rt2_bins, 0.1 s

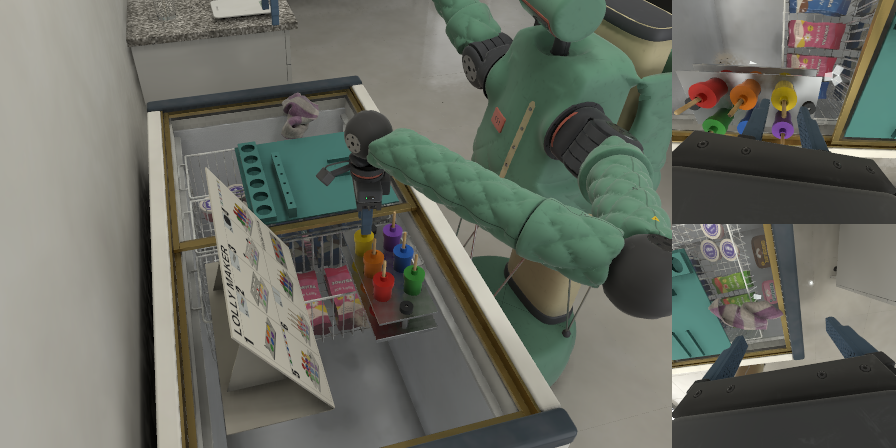R 632 -555 273, 0 0 -100, 0 -100 0, 110. L 634 227 134, 0 0 -100, -25 -97 0, 40. Base. Camera 967 1026 906, -24 -70 -67, -95 32 0

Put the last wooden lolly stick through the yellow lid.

0 128 128 128 128 128 128 0 127 129 141 128 128 128 163 128 128 128
